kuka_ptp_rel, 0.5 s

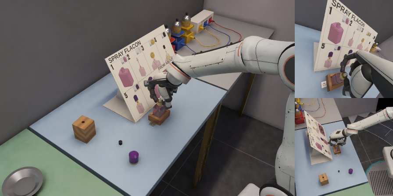R joints 8 8 117 -42 27 44, 630 -108 78, 0 0 -100, 87 -50 0, 1, tips 9 49 154, 39 81 156, 9 63 99, -14 58 89, -31 58 80. Torso joints 461. Camera 48 522 800, 56 -53 -63, -67 -74 2

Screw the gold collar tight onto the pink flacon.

GRIP(0.3)
SET_thumb({thumb_x 6.9, thumb_y -1.4, thumb_z -0.3})
SET_index({index_x -4.6, index_y 0.7, index_z -0.8})
